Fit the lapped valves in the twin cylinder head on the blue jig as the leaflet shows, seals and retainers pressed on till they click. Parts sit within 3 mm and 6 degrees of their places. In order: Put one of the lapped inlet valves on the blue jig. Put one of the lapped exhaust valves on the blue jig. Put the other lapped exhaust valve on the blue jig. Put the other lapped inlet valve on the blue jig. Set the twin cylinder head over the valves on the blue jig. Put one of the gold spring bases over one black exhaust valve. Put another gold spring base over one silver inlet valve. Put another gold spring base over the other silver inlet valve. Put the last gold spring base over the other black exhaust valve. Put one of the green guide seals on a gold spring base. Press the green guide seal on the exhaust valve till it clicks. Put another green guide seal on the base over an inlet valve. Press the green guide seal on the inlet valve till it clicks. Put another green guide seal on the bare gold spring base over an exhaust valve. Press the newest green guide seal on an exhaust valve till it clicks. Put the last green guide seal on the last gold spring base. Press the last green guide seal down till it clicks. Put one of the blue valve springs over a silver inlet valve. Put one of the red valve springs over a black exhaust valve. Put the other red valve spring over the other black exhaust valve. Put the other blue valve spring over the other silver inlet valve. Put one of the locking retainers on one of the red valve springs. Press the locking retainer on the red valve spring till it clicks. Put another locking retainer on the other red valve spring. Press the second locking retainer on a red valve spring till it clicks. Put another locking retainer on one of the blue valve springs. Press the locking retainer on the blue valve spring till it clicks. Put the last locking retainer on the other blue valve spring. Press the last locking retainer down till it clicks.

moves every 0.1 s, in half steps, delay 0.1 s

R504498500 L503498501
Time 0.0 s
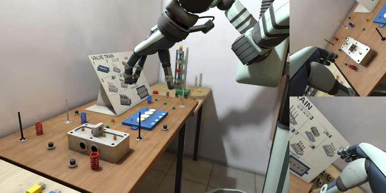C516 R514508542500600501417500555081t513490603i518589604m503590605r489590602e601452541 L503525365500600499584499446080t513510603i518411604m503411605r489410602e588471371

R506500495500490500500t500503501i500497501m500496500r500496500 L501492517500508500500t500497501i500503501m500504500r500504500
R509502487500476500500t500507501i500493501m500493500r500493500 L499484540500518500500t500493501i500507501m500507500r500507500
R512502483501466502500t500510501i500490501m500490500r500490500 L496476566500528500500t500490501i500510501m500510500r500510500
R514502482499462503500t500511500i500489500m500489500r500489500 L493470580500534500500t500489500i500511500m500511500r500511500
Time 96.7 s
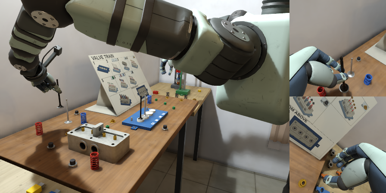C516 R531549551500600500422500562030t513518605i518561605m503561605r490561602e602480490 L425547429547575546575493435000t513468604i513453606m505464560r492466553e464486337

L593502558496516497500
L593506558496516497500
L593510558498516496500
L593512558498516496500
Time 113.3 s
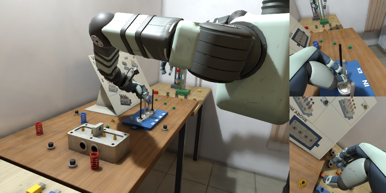C516 R531549551500600500422500562030t513518605i518561605m503561605r490561602e602480490 L503567472565574482479495402000t512472605i514457605m506464560r492466553e475495393

L505490506485500505500
L505490506487500506500
L504492505489500505500
L504496503492500502500
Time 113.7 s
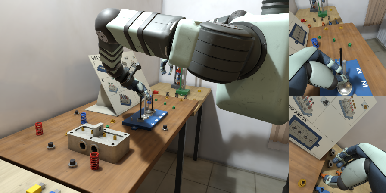C516 R531549551500600500422500562030t513518605i518561605m503561605r490561602e602480490 L504565473562574474479484404000t512472605i514457605m506464560r492466553e479492398

L503496501494500501500
L502498499
hold
hold
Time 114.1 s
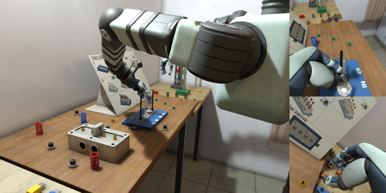C516 R531549551500600500422500562030t513518605i518561605m503561605r490561602e602480490 L505565474562573471480480404000t512472605i514457605m506464560r492466553e480492399

hold
L501500497
L500502500
L500504500
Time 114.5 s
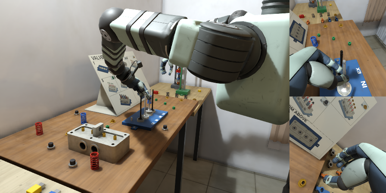C516 R531549551500600500422500562030t513518605i518561605m503561605r490561602e602480490 L505565474562573471480480404000t512472605i514457605m506464560r492466553e480493399

L502506499
L502508499
L502508499
L501502502
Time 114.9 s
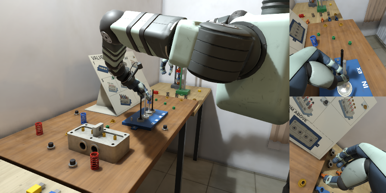C516 R531549551500600500422500562030t513518605i518561605m503561605r490561602e602480490 L505567475562573471479480404000t512472605i514457605m506464560r492466553e480494400

L501498502502500499500
L500498496512500497500
L498500486522500494500
L496502478527500492500
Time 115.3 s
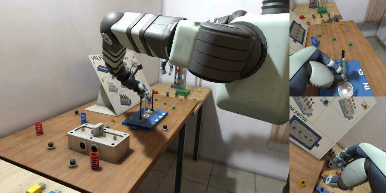C516 R531550551500600500422500562030t513518605i518561605m503561605r490561602e602480490 L505567475562574474479483404000t513472605i514458605m506464560r492466553e479495399

L496504478525500493500
L498504486516500497500
L499502494506500499500
hold
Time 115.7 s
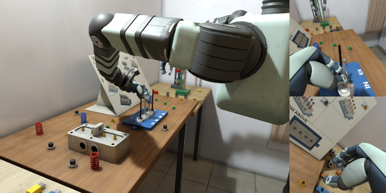C516 R531549551500600500422500562030t513518605i518561605m503561605r490561602e602480490 L504567472566574486479500402000t513472605i514458605m506464560r492466553e474496393

hold
L500498500498500501500
L500498500496500500500
L502496499492500502500
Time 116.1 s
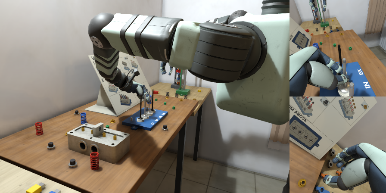C516 R531549551500600500422500562030t513518605i518561605m503561605r490561602e602480490 L504567472566574486479500402000t513472605i514458605m506464560r492466553e474496393

L503494501486500504500
L504492505485500505500
L505492506483500506500
L505492506485500505500
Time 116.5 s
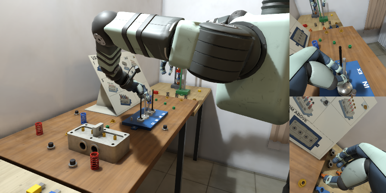C516 R531549551500600500422500562030t513518605i518561605m503561605r490561602e602480490 L504567473564574480479491403000t512472605i514457605m506464560r492466553e476495395

L503492505486500504500
L502494504491500504500
L503496501495500503500
hold
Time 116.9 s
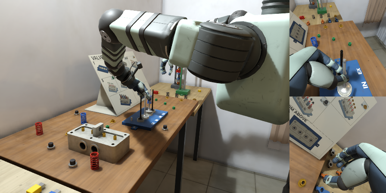C516 R531549551500600500422500562030t513518605i518561605m503561605r490561602e602480490 L505566475562574472479481404000t512472605i514457605m506464560r492466553e480493399

hold
hold
L501504497
L501510497
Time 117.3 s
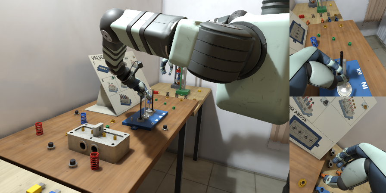C516 R531549551500600500422500562030t513518605i518561605m503561605r490561602e602480490 L505565475562573471479480404000t512472605i514457605m506464560r492466553e480493400

L501512497
L501508497
L503502501
L504500503502500499500
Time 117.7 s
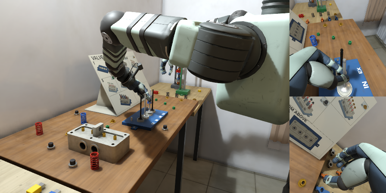C516 R531549551500600500422500562030t513518605i518561605m503561605r490561602e602480490 L505567475562573472479480404000t513472605i514458605m506464560r492466553e480494400

L502498495511500495500
L498500486522500490500
L490502478527500487500
L490504478527500487500
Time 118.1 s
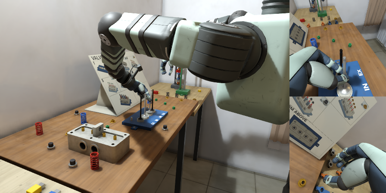C516 R531550551500600500422500562030t513518605i518561605m503561605r490561602e602480490 L506567475564573477479488403000t513472605i514458605m506464560r492466553e478496398

L495504485518500492500
hold
hold
L502500499
